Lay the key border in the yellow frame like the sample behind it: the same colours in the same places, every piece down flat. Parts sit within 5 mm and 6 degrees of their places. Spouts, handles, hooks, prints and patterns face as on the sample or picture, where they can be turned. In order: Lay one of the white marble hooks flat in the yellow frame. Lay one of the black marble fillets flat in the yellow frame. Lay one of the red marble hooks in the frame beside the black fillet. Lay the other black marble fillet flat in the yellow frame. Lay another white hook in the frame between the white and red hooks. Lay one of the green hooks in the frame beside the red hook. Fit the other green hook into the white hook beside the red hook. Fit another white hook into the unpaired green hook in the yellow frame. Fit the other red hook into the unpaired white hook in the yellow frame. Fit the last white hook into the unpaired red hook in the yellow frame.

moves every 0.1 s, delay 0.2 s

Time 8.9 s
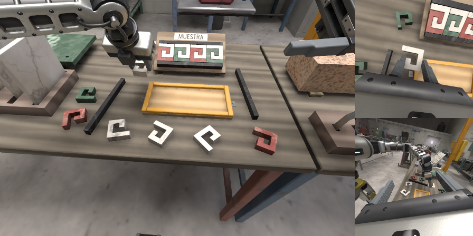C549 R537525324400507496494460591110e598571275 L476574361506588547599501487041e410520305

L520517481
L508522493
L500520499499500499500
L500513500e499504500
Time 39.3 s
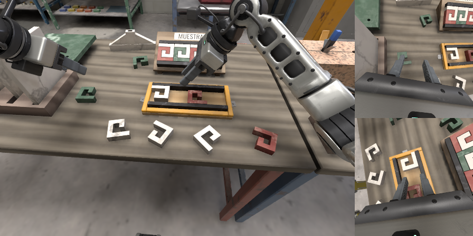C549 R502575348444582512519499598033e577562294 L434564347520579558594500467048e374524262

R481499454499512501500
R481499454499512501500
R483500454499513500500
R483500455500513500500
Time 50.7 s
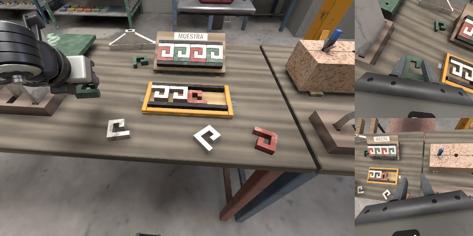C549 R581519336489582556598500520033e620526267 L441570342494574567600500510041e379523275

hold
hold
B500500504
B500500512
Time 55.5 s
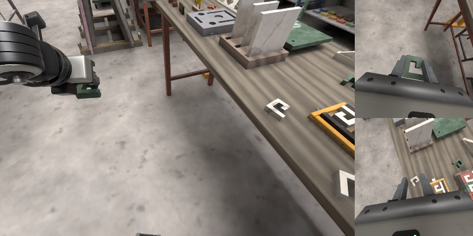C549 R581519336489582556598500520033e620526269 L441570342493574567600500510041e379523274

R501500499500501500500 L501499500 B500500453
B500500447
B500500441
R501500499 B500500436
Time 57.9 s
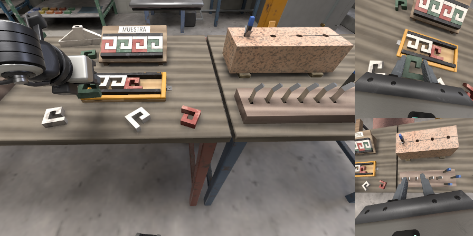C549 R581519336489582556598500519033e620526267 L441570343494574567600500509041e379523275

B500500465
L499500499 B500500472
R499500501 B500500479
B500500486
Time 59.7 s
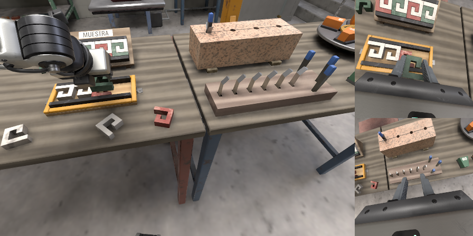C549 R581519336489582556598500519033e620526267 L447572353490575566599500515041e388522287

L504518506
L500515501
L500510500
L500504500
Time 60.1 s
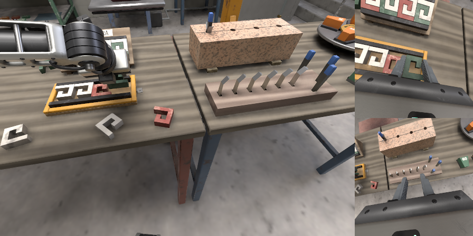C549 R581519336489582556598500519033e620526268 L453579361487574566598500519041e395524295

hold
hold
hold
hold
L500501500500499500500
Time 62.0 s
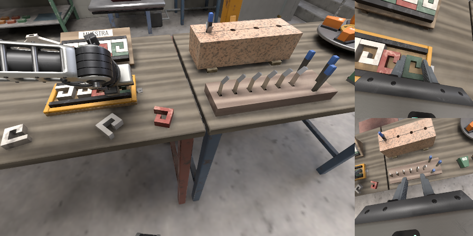C549 R581519336489582556598500519033e620526268 L452587361487574566598500519041e396528296

hold
L500493500
L500482500
L491473504500499500526e494486494
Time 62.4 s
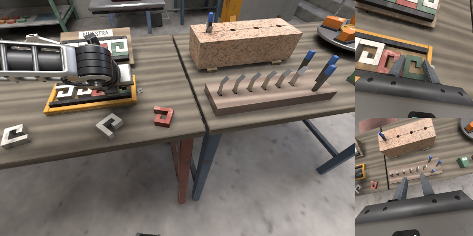C549 R581519336489582556598500519033e620526268 L453587361487575565598500519048e396528296

L477472511499498500500e489485489
L463478518498496499500e484490484
L454489522498495499500e486497485
L451497524498495500500e487500486
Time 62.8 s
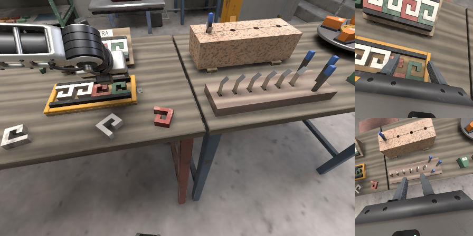C549 R581520336489582556598500519033e620526267 L446577364486575564598500521074e392523292

L450499524498495500500
L450499524498495499500
L450500524498495499500
L450500524498495499500
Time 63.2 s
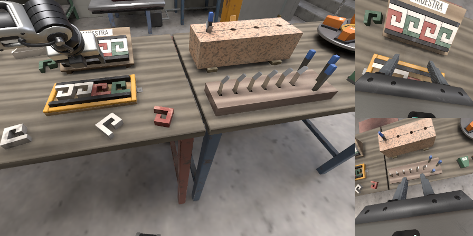C549 R581519336489582556598500519033e620526268 L428574373482577561596500528074e388522287

L450499524498495500500
L450499524498495500500e505500506
L451499524498495499500e509499511
L451499523498495499500e512500513
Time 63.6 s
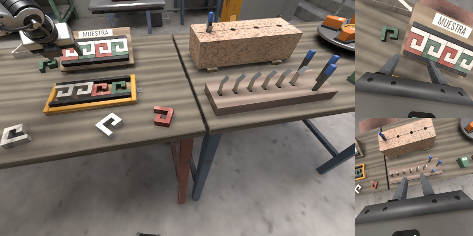C549 R581519336489582556598500519033e620526268 L406574383479580557594500535074e387524287

L453500523498495500500
L459504520499496500500
L471514514499497500500
L483519508500498500500
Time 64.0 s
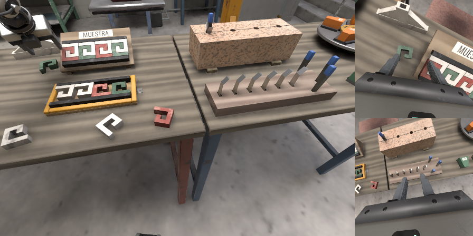C549 R581519336489582556598500519033e620526267 L383574394476582552591500542074e395525295

L494517504500499500500
L499511501
hold
L500502500
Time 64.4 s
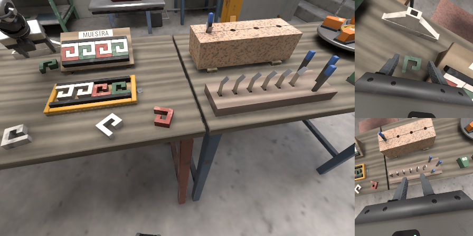C549 R581519336489582556598500519033e620526267 L376581397475582551590500545074e399529298

hold
hold
hold
L500506500
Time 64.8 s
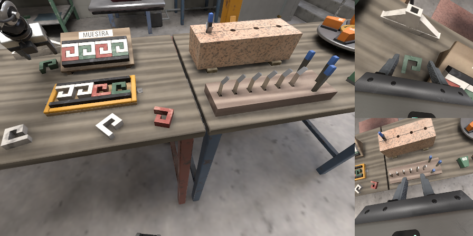C549 R581519336489582556598500519033e620526267 L376582397475582551589500545074e399530298

L500513501
L500516501501500500500
L500514501
L500510499
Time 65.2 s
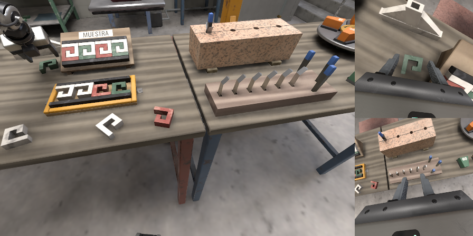C549 R581519336489582556598500519033e620526267 L376586397475582551589500545074e399531298

L501506500
hold
hold
hold
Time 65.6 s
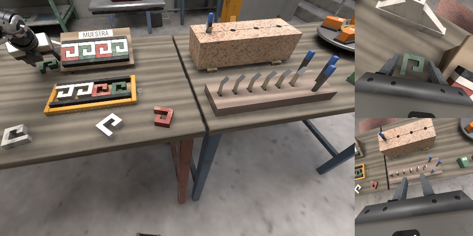C549 R581519336489582556598500519033e620526267 L376590397475582552589500545074e399533298

L500500500500500500460
L500500500500500500460
L500500500500500500460
L500500500500500500490
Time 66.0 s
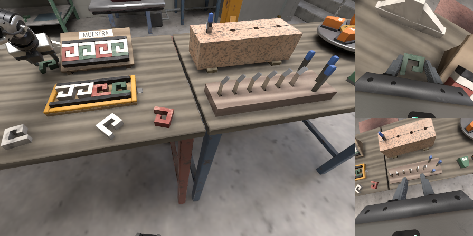C549 R581519336489582556598500519033e620526267 L376589397475582552589499545056e399533298

L500494500500500500490
L500483500500500500490
L501469498500498500500
L505458494500496500500
L511463489500491500500
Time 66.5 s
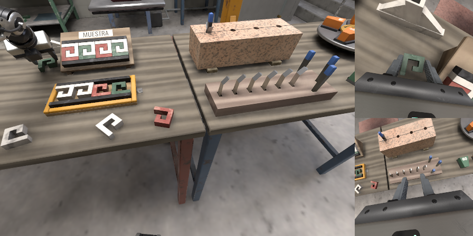C549 R581519336489582556598500519033e620526267 L376587397475582552589500545056e399532298

L517480483500486500500
L521494479500482500500
L522498478500481500500
L523499477499481500500
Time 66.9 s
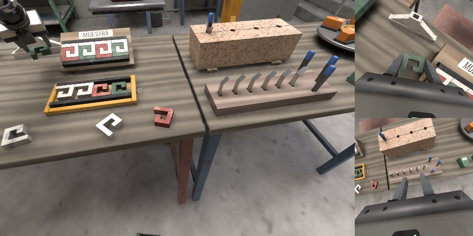C549 R581519336489582556598500519033e620526267 L381573393468582548583499556056e395524295

L523500477499481500500
L523499478500481500500
L524499477500481500500
L524499477500481500500e508492505
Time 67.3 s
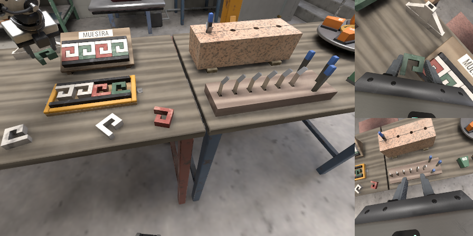C549 R581519336489582556598500519033e620526267 L390572383456582537564500577056e394521294

L524499477500481499500e509492506
L524499477500481499500e510497508
L524499477499482500500
L524499477499482500500
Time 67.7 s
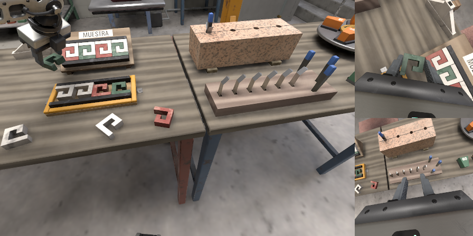C549 R581519336489582556598500519033e620526267 L400572373447582524541499591056e397519296

L525499477500481499500
L524499476500481500500
L524499476500481500500e513494508
L524501477500482500500e514489507
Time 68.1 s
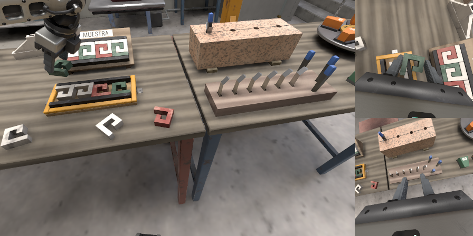C549 R581519336489582556598500519033e620526267 L412571362443582507511499599056e403519300

L524504479500483500500e515486506
L518511483499487500500e514490506
L509520492500493499500e507500504
L502522498500497499500e503506503
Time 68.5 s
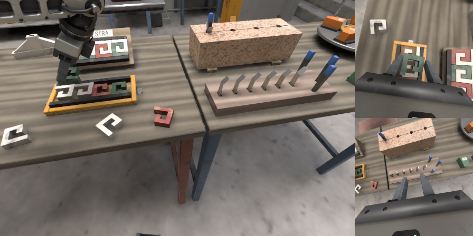C549 R581519336489582556598500519033e620526267 L421572353443582493488499599056e407515302

L500517500
L501509500
hold
hold
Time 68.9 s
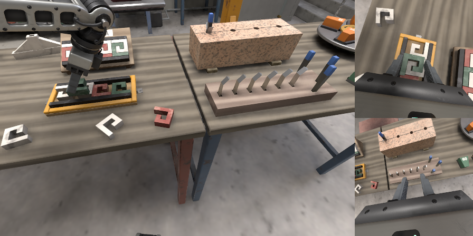C549 R581519336489582556598500519033e620526267 L424580351444582489481500598056e410516304

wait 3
L499501500
L499502500500501500500
L500504500
L500504500
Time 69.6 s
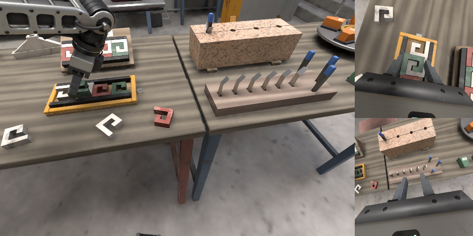C549 R581519336489582556598500519033e620526267 L423581351444582489481500598056e409517304

L500506500
L500507500
L500507500
L500505501
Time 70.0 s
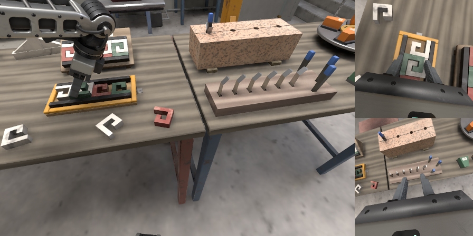C549 R581519336489582556598500519033e620526267 L423584351444582490482500598056e410518304

hold
hold
hold
L500500500500500500510
L500500500500500500507
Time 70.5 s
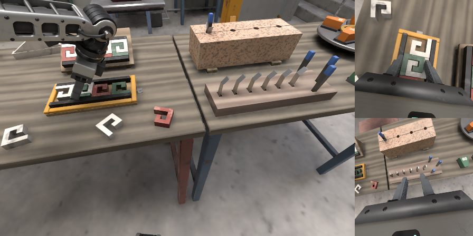C549 R581519336489582556598500519033e620526267 L423585351444582490482500598056e410519304

hold
hold
L500494500
L500484499
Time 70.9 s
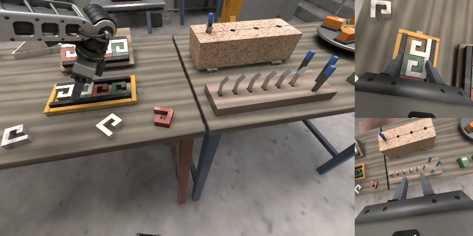C549 R581519336489582556598500519033e620526267 L423585351444582490482500598063e410519304

L504477496500504500518
L511475489500510500500
L517481484500514501500
L520491481500517500500
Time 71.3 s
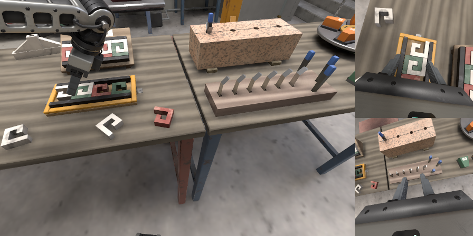C549 R581519336489582556598500519033e620526267 L426577349443582494489500599081e408514302

L521498480500518500500
L521499480500518500500
L522499480499518500500
L522500480499518500500
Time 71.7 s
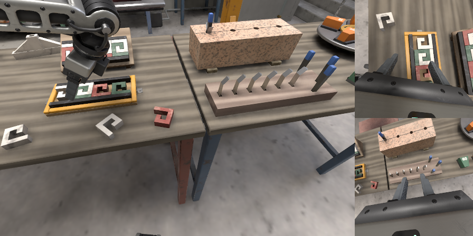C549 R581519336489582556598500519033e620526267 L433574342443582507512499599081e406512301

L522500480500518500500
L522499480500518500500e504493500
L522499480500517500500
L522500481499517500500
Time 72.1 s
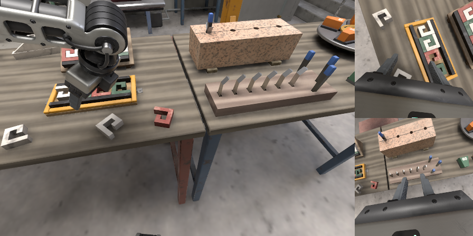C549 R581519336489582556598500519033e620526267 L443574333447582522538499592081e406510300

L519506484499515500500
L513516489500510500500
L507520494500505500500
L502517498
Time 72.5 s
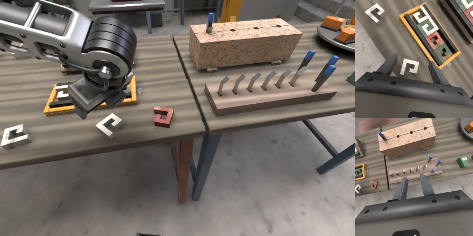C549 R581519336489582556598500519033e620526268 L451576326453582534559500581081e408508301

L500510499
hold
hold
hold
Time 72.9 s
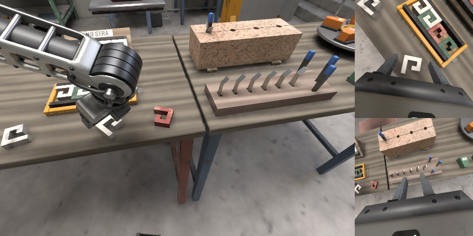C549 R581519336489582556598500519033e620526267 L452582325454582535561500580081e410512303

L500507500
L500514500
L499516500
L500515500
L500511500
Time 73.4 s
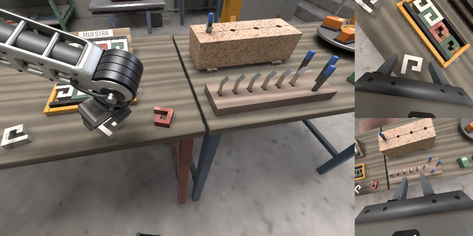C549 R581519336489582556598500519033e620526267 L452585324454582535560500580081e411514304

L500506500
L500502500
L500501500
L500500500500501499460
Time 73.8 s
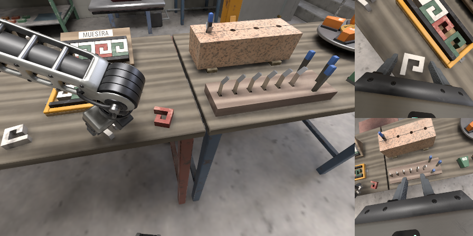C549 R581519336489582556598500519033e620526267 L452589325454582535561500580081e411516305

L500500500500501499460
L500500500500500500460e501496500
L500500500500500500490
L500500500500500500490
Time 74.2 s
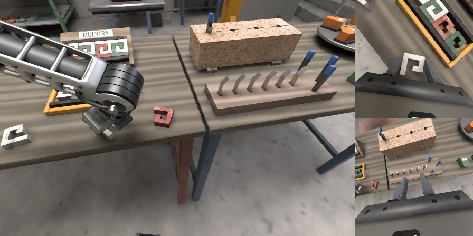C549 R581519336489582556598500519033e620526267 L452589325455582535561499579056e411516304

L500500500500500500490
L500500500
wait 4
L500487500
L500474500
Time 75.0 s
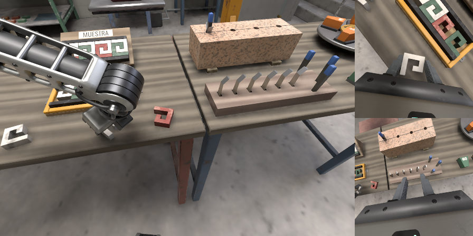C549 R581519336489582556598500519033e620526267 L452589325455582535561500579056e411515304

L500462503500504500500
L500459506500508501500
L501472510500513500500
L501490512500518500500
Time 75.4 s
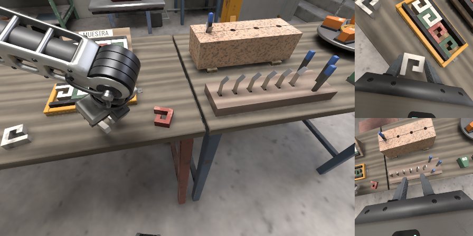C549 R581519336489582556598500519033e620526267 L452577325456582537564500577056e407508300

L502499513500520500500e486497490
L502499513500520500500
L502499513501520500500
L502499513501520500500
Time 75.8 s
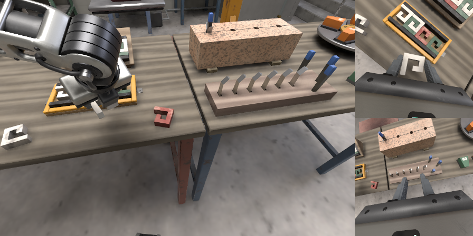C549 R581519336489582556598500519033e620526267 L453573330466582545580500560056e403507297

L502499513500519500500
L502499513500519500500
L502499513500520500500
L502499512500520500500
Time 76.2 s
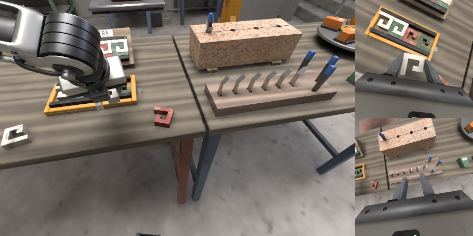C549 R581519336489582556598500519033e620526267 L454572336482582554595500531056e394509291

L502499511501520500500e487502486
L502499511500520500500e488503487
L502499511500519500500e488506488
L502499511500519500500e491506490
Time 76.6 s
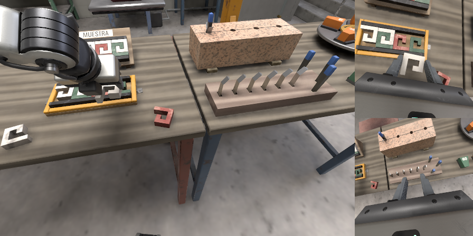C549 R581519336489582556598500519033e620526267 L455572341499582558600500502056e388511285

L502499511500520500500e490504489
L503499511500520500500e493503492
L502499510501520500500
L502499510501520500500
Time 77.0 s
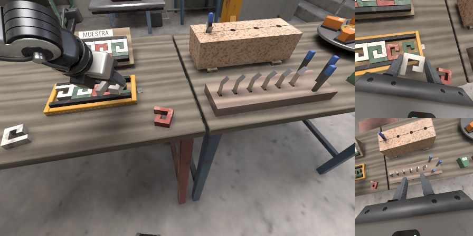C549 R581519336489582556598500519033e620526267 L455572345514582555597500477056e385513282

L502499510500520500500
L502499510500520500500
L502499510500520500500
L501499510501520500500
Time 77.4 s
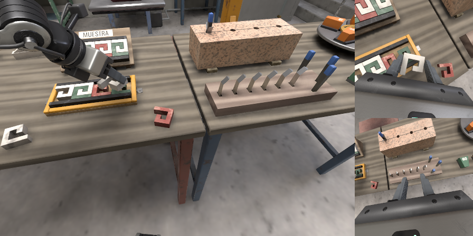C549 R581519336489582556598500519033e620526267 L456572350529582549586500449056e384514280

L501499509501520500500
L502498509501520500500
L502499509500520501500
L501500509500520501500
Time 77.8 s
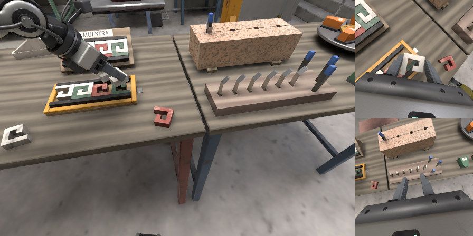C549 R581519336489582556598500519033e620526267 L457571355544582537565499424056e385517282

L501499509500520500500
L500499508501520500500
L500501508501519500500
L500505508500518500500
